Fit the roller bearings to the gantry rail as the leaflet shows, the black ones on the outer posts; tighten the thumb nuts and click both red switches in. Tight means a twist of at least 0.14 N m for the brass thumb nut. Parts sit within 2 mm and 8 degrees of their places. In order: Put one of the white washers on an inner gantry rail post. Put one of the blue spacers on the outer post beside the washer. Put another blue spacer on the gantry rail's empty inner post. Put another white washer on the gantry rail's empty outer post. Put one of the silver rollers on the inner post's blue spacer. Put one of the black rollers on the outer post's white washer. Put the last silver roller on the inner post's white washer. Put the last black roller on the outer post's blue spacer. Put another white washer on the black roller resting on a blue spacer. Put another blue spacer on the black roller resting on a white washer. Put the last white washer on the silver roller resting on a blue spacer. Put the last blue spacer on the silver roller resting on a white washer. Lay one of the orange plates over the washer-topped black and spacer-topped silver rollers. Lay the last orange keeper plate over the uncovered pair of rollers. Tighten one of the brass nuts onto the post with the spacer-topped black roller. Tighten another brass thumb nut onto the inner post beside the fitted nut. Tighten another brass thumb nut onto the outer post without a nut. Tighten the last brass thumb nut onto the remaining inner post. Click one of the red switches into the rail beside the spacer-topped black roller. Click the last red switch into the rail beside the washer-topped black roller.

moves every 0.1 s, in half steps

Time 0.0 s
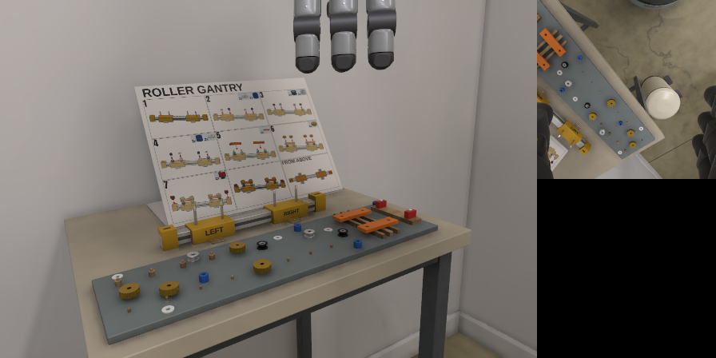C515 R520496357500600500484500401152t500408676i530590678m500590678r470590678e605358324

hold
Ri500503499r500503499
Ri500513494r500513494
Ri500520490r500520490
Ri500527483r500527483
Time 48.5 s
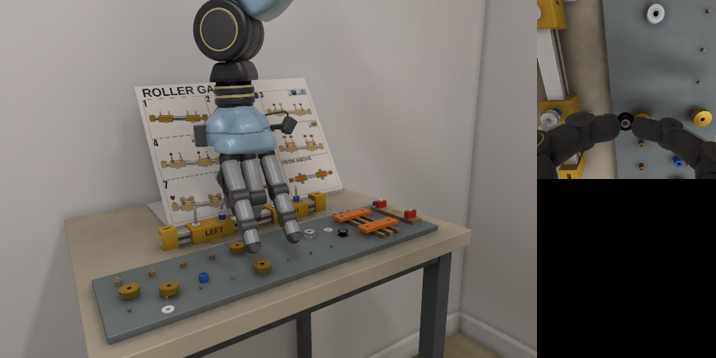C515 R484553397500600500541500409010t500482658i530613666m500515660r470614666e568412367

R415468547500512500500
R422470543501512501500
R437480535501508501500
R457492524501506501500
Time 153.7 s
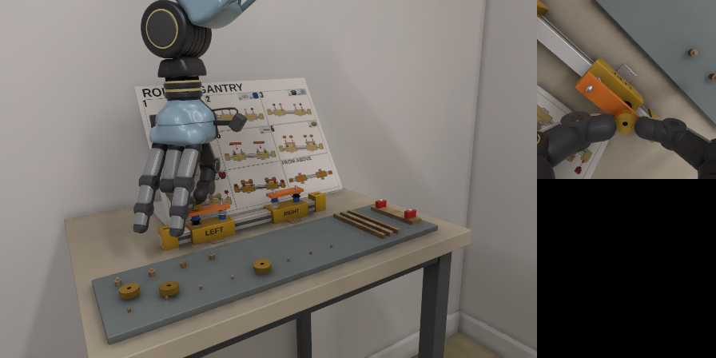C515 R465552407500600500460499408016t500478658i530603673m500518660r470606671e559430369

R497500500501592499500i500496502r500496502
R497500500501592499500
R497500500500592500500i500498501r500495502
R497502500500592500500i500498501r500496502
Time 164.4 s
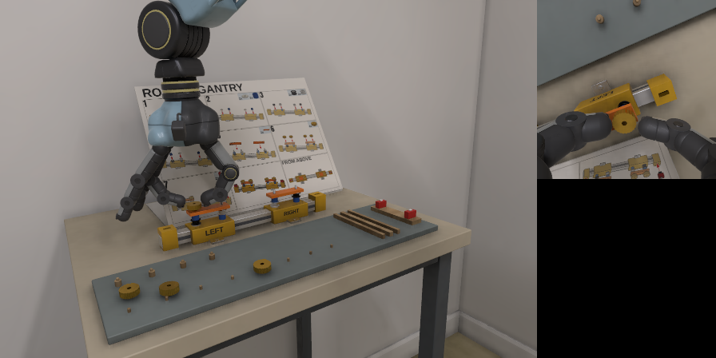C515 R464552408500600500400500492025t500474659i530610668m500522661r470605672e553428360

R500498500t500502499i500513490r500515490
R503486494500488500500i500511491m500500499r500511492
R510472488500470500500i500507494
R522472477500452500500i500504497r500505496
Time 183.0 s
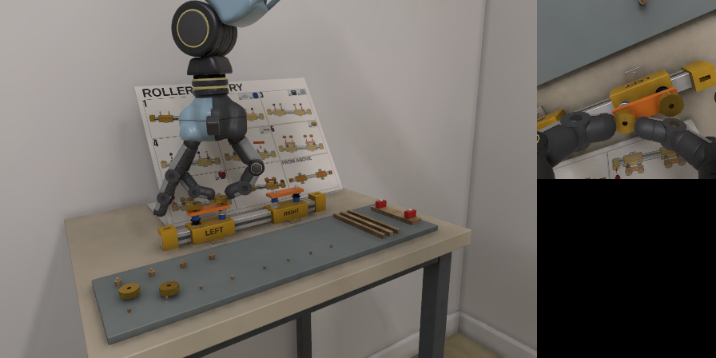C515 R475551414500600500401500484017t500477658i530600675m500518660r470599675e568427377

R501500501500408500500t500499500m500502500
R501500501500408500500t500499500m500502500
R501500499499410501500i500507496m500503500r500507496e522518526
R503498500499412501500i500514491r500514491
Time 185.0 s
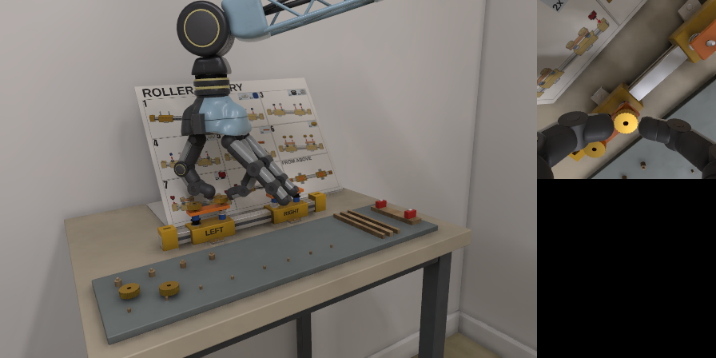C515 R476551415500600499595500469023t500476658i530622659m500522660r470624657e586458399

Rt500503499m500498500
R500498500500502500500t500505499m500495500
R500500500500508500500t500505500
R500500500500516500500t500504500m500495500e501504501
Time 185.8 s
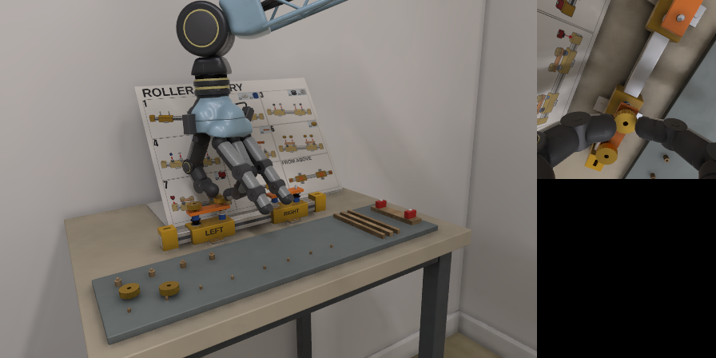C515 R476551415500600500575500434017t500478658i530618663m500518660r470621660e584449396

R499498499500592500500t500505498i500493505m500492497r500492506e455408446
R500498500501590499500i500495503r500492506e458430449
R500498500501588499500i500496503r500492505
R499498499500588500500i500493504r500492505
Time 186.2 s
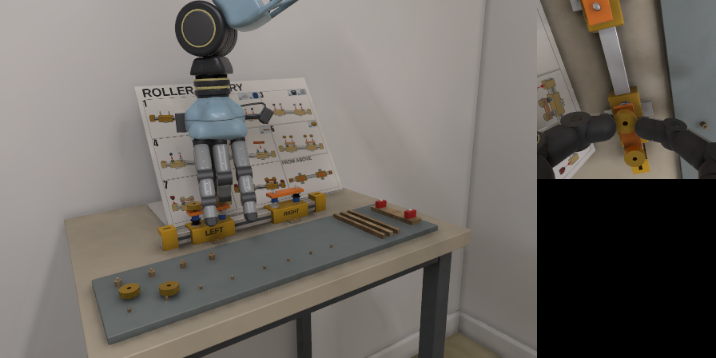C515 R476551414500600500517500402017t500478658i530610668m500518660r470611667e576434386

R499498499500588500500r500492505
R499498499501590499500i500496502r500492505
R499498499501590499500i500495502r500492505
R499498499500590500500i500495503r500493504e485488484
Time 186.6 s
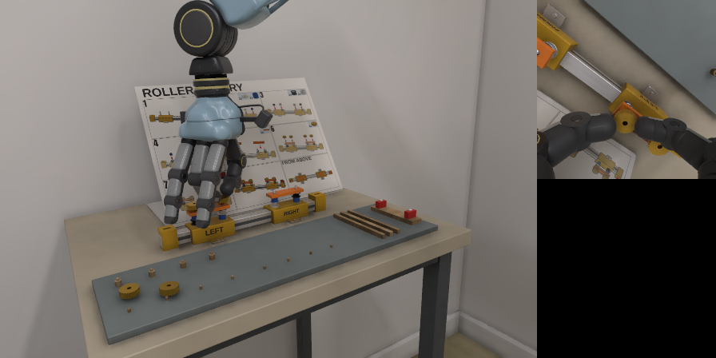C515 R475551414500600500453500412017t500478658i530603673m500518660r470601674e572430382

R499500499500590500500i500494503
R497500500500590500500
R497500500500590500500
R497500500500590500500i500497501r500499500
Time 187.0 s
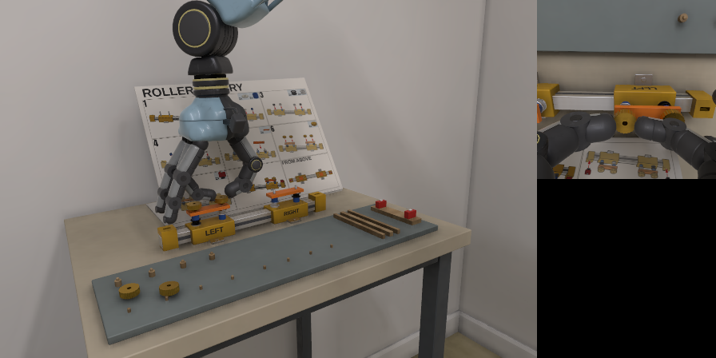C515 R475551414500600500408500460017t500478658i530597675m500518660r470597676e569427377

R500500500500586500500
R500500500500554500500
R500500500500520500500i500499500r500499500
hold
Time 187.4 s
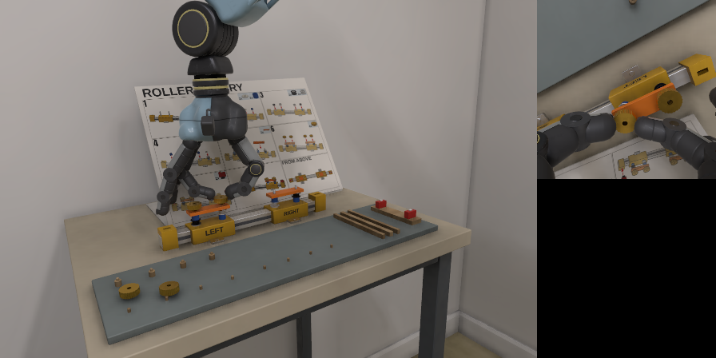C515 R475551414500600500400500500017t500478658i530595676m500518660r470596676e566425374

hold
R500500500500492500500t500504498m500495497
R500500500500482500500t500501499m500498499
R501500499500454500500t500499500m500501500e512508516
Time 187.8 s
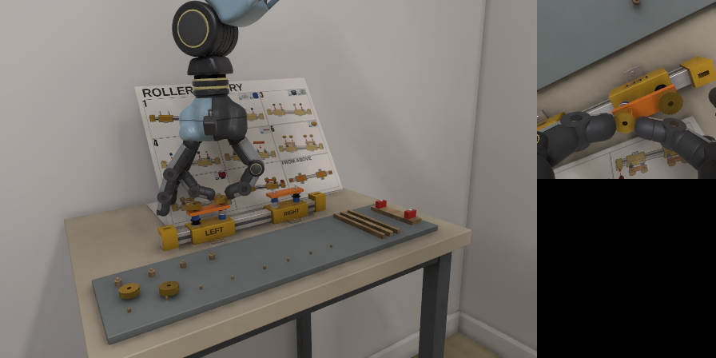C515 R475551414500600500400500494017t500478658i530594676m500518660r470595676e567426374

R501500499500424500500
R501498501500408500500t500499500m500502500
R500500500500406500500t500498500m500502500
R501500499500408500500i500514493m500503500r500514493
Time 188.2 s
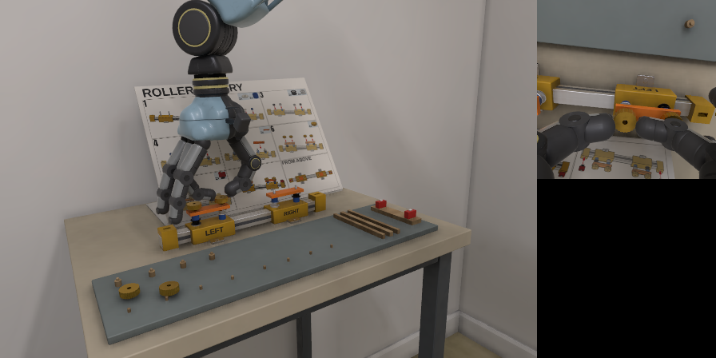C515 R475551414500600500417500445019t500477658i530594676m500519660r470595676e570428379

R501500499500410500500t500499500i500520489r500517491e520520528
R501498501500410500500r500516490
R501500501499410501500i500515490r500516489
R501502501499412501500i500512491r500513490
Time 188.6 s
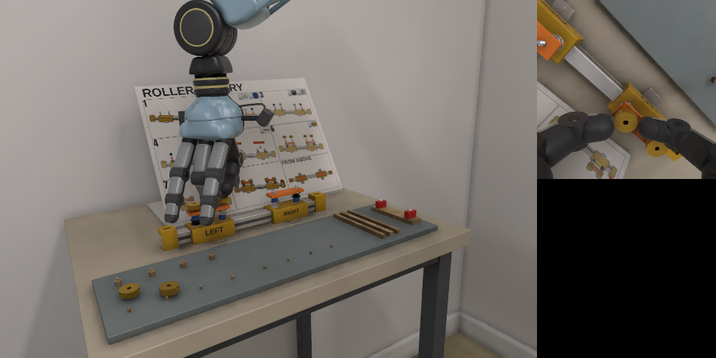C515 R475551414500600500477500403023t500476658i530616664m500522660r470615665e574432384

R501500501500412500500r500509493
R501500501500412500500i500504497r500503497e516522520
R500500500500410500500t500501500i500504497r500504496e519532526
R500502500499410501500i500502498r500503497e529548536
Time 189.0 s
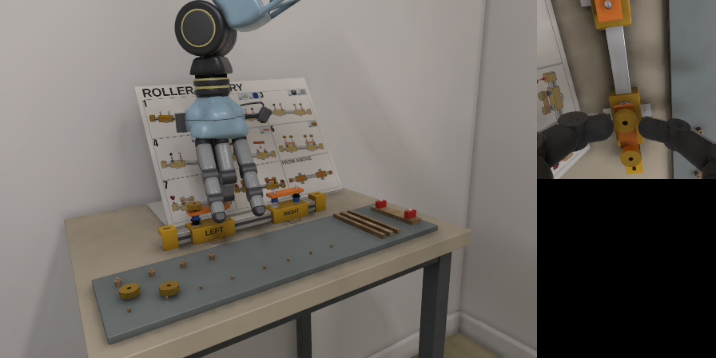C515 R476551414500600500542500409023t500476658i530624658m500522660r470622660e578437389

R500502500499412501500i500501499r500504496e537570545
R500502500500412500500e537586545
R499502501500412500500i500503498e537596539
R499500501500428500500e525578526
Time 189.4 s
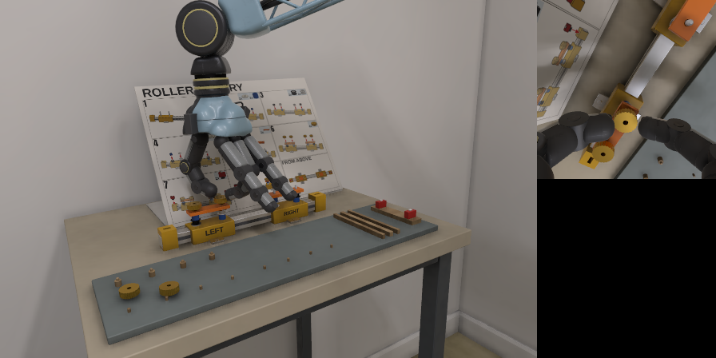C515 R476551415500600500585499447022t500476658i530623659m500522660r470622660e585454397

R500500503500462500500i500501499
Ri500501499
hold
hold
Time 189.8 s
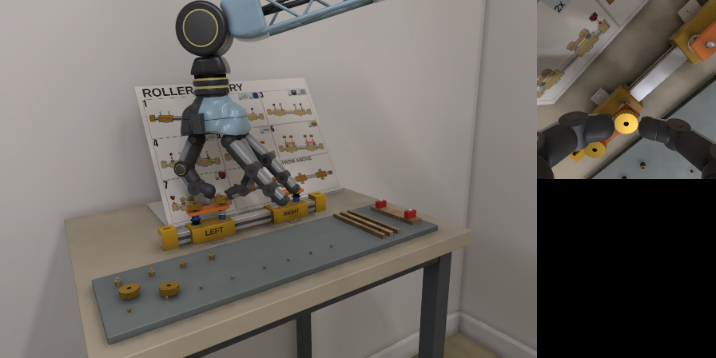C515 R476551415501600500595499470022t500476658i530625657m500522660r470622660e586458399

R501500499501504501500t500503500m500497500r500503497
R500500497500506500500t500505500m500495500
R500500500500514500500m500495500
R499500499500526500500t500499500m500495500
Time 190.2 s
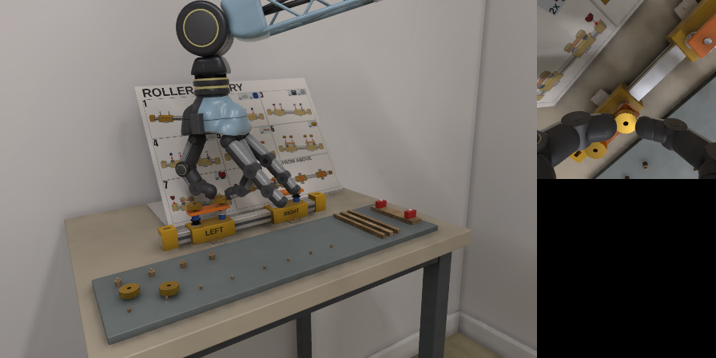C515 R476551415500600500594500465017t500479659i530625657m500519661r470621660e586458399

R501500499500554500500t500500499i500499501m500497499e493462490
R500502497500578500500t500502498i500496503m500495497r500502498e478426474
R499500499500590500500t500505497i500493506m500493496r500497502e464406459
R499500499500592500500i500492506m500492496r500494505e458408449
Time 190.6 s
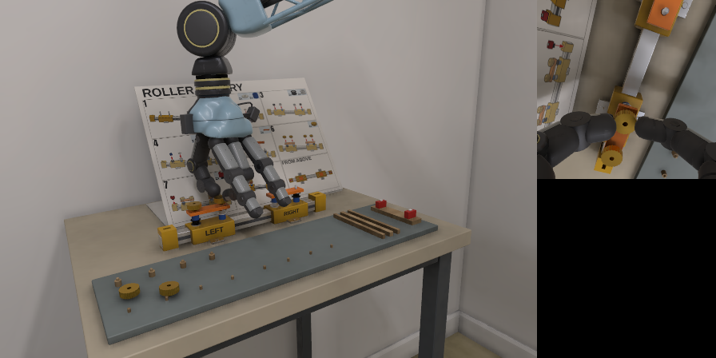C515 R476551414500600500565500424017t500478658i530621660m500518660r470618663e582445394

R499498499500590500500i500492506r500493505e458424449
R499498499501588499500i500492506r500495503
R499498499501588499500i500492505r500496503
R497498500500588500500i500492505r500493504
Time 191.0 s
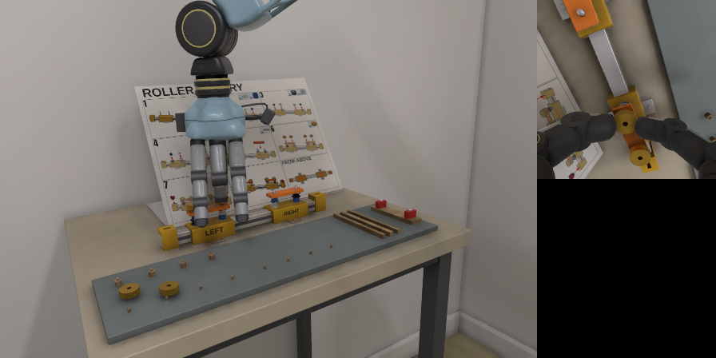C515 R476551414500600500504500400017t500478658i530611667m500518660r470610668e576433386

R497498500500590500500i500492505
R497498500500590500500t500505497i500492505r500496502
R497498500501590499500i500492505r500495502e485486481
R499498499501590499500i500491504r500494503
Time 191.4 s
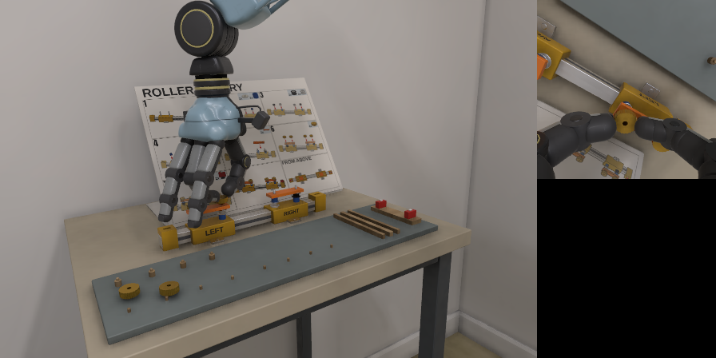C515 R475551414500600500442500419017t500478658i530601673m500518660r470603673e572430382

R499500499500590500500
R499500499500590500500i500496502r500494503
R500500500500592500500
R500500500500588500500
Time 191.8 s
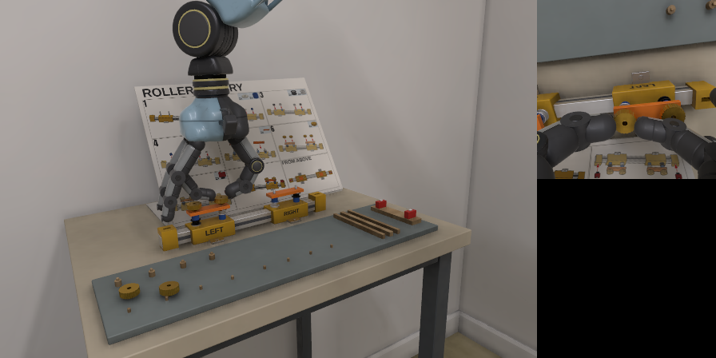C515 R475551414499600500404500473017t500478658i530595676m500518660r470596676e568426377

R500500500500560500500
R500498500500524500500
R500498500500504500500
hold
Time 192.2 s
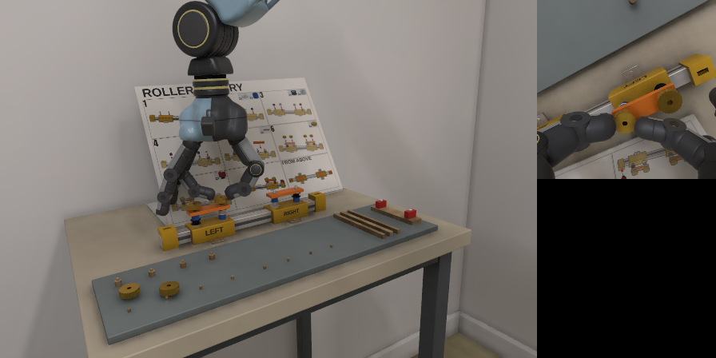C515 R475551414499600500400499500017t500478658i530595676m500518660r470595676e567425374

hold
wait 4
R500498500500494500500t500503498m500495498
R501498499500484500500t500501500m500499500
R501498499500454500500t500499500m500501500e512508516
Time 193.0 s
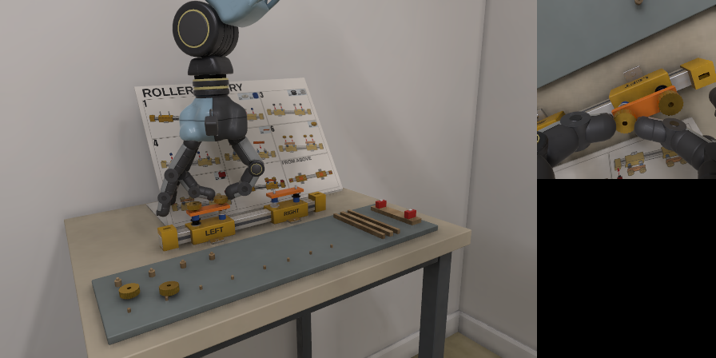C515 R475551414499600500400499491017t500478658i530595676m500518660r470595676e567425375

R501498499500424500500
R500498500500408500500t500498500m500502500
R501500499500406500500t500498500i500507497m500503500r500507497
R501502499500408500500t500499500i500517491m500503500r500517491
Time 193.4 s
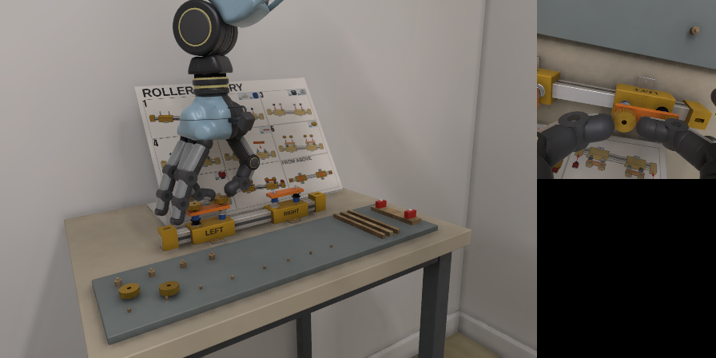C515 R475551414500600500427500431021t500476658i530599675m500520660r470599675e571428379

R503500500500410500500i500518489r500521487e519520526
R503500503500410500500i500515490r500518487
R501500501500410500500i500513490r500511491
R500500500500412500500i500511492r500508493
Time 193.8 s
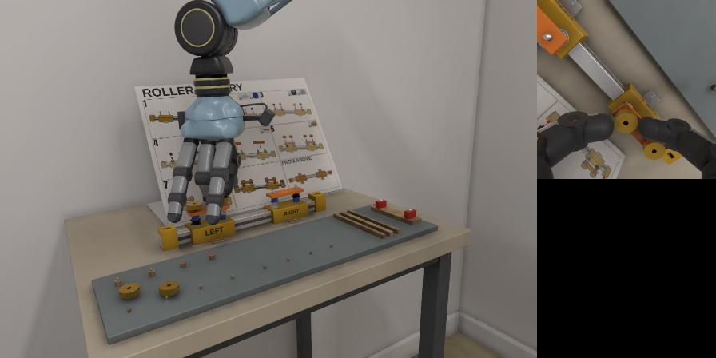C515 R476551414500600500486500401023t500476658i530619662m500522660r470620661e574432384

R500500500500412500500i500507494r500505496
R503500503500412500500r500504497e520526525
R501500501499412501500i500502498
R499500501499412501500e526550536
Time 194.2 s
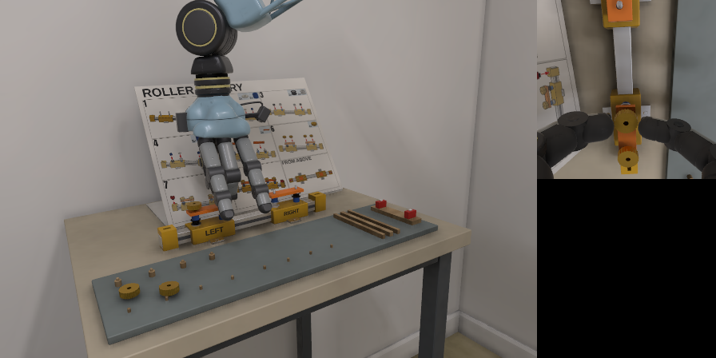C515 R476551415500600500549500413023t500475658i530624657m500522660r470625657e578437389

R499500499500414500500e535570544
R501504501500414500500e537584545
R500502503499412501500e534590539
R500500500499426501500e529586531
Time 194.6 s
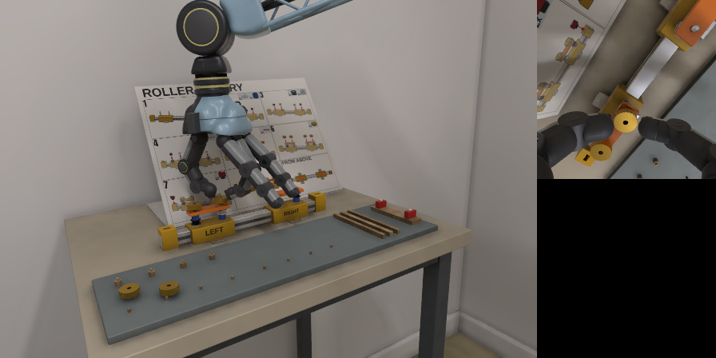C515 R476551415500600499591500459023t500475658i530625657m500522660r470625657e585453397

R500502500500460500500
R500502500
hold
hold
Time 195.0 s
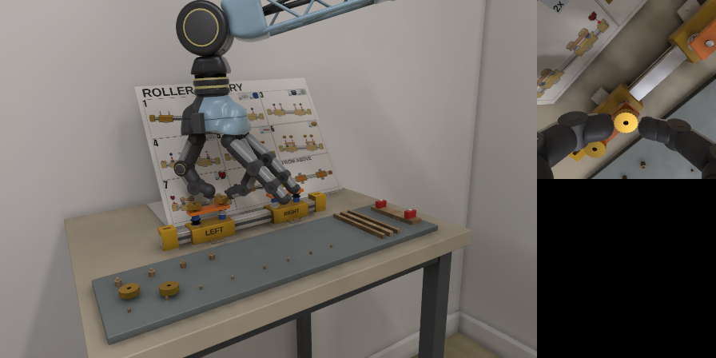C515 R476551415500600500595499469023t500475658i530625657m500522660r470625657e587459399

hold
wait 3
R499502499t500503500m500497500
R499502499500506500500t500505500m500495500
R501500499500514500500t500505500m500495500
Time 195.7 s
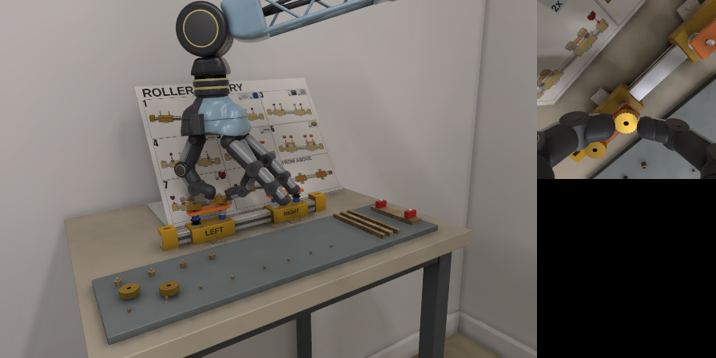C515 R475551415500600499595499467018t500478658i530625657m500519660r470625657e586459399

R501498499501526501500t500504500m500499500
R501500499500552500500t500500499m500498499e490460490
R500500500500578500500t500502497i500496503m500496497r500497502e475424474
R500500500501590499500t500503497i500493506m500495497r500494505e465408459
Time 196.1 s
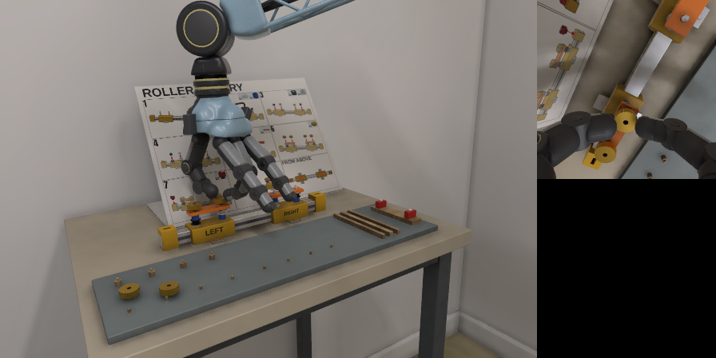C515 R475551414500600499582500443017t500478659i530624657m500519660r470625657e584451397

R501498499501592499500t500504498i500492506m500493498r500493506e461406449
R500498500500592500500i500492506m500493498r500492506e462422451
R500498500500590500500t500505498i500492506m500493497r500492506
R500498500500588500500t500506497i500492505m500492496r500492506
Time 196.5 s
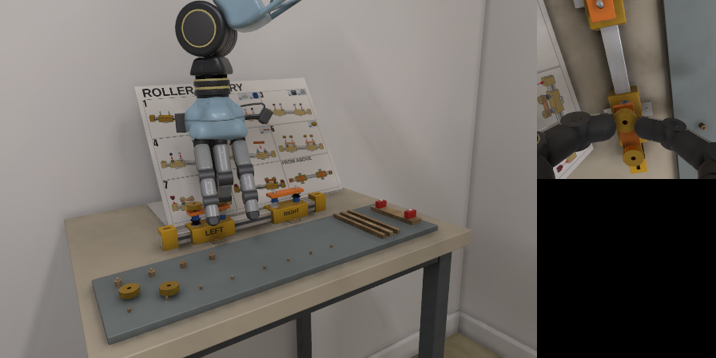C515 R475551414500600500528500404017t500478658i530615664m500518660r470616664e577435387

R500498500501588499500i500492505r500492505
R501498499501590499500i500492505r500492505
R501498499500590500500i500493504r500492505
R501498499500590500500i500492504r500492505
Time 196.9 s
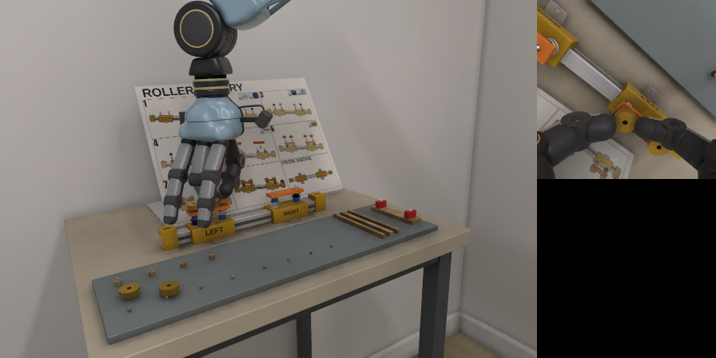C515 R475551414499600500456500410017t500478658i530604671m500518660r470605671e573431383

R500500497500590500500i500493504r500493504
R500500497500590500500e485486481
R500498497500590500500i500495503
R500500497500590500500
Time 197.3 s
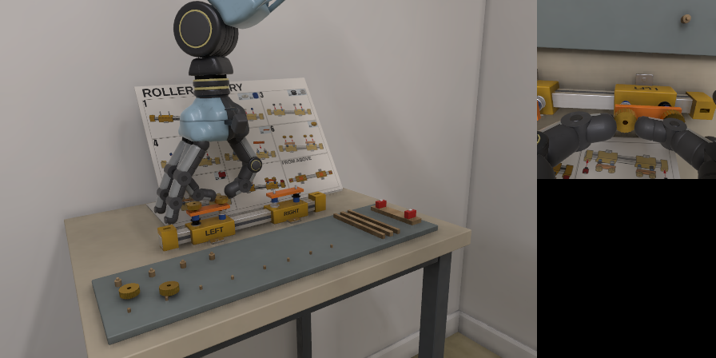C515 R475551414499600500410499457017t500478658i530597675m500518660r470598675e570427378

R500500497501588499500
R500498497499560499500
R500498497500526500500
R500498497500504500500
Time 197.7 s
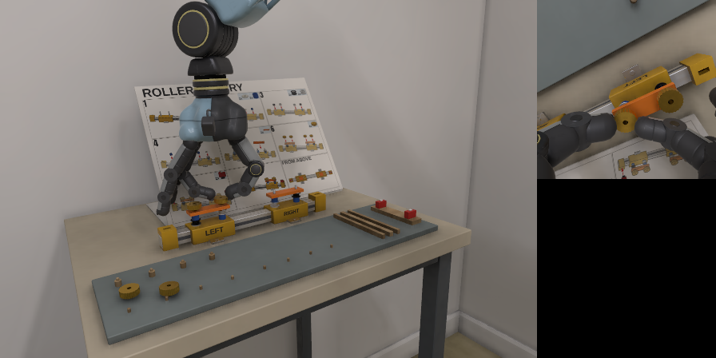C515 R475551414500600500400500501017t500478658i530595676m500518660r470598675e567426375

hold
hold
R500500497500492500500t500505498m500493497r500499500
R500500497500482500500t500502499m500497499
